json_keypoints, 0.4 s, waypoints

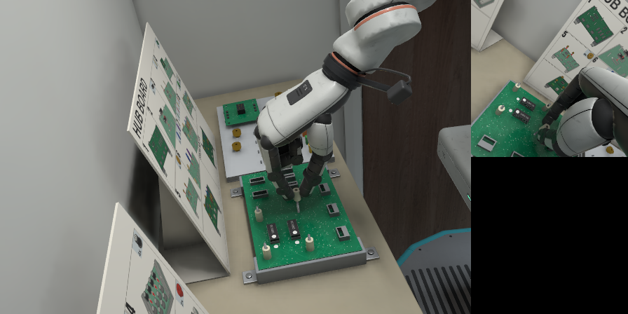R 522 211 68, 6 0 -100, 99 12 6, 0, tips 21 53 177, 23 80 179, 9 64 89, -15 61 80, -31 60 72. Camera 528 809 561, 11 -82 -57, -99 -2 -17
{"arm": {"points": [515.3, 210.7, 188.0, 512.1, 209.9, 67.6, 532.0, 212.2, 68.7], "thumb": [21.5, 52.6, 176.6], "index": [22.7, 79.8, 178.5], "middle": [9.4, 63.7, 89.2], "ring": [-14.6, 60.6, 79.7], "little": [-31.5, 59.9, 72.2]}}

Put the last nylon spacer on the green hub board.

{"arm": {"points": [515.6, 210.8, 180.9, 512.5, 210.0, 60.6, 532.3, 212.3, 61.7], "thumb": [22.4, 63.2, 173.5], "index": [24.7, 68.8, 174.6], "middle": [9.4, 63.6, 88.9], "ring": [-14.9, 61.0, 79.6], "little": [-30.9, 59.8, 72.1]}}
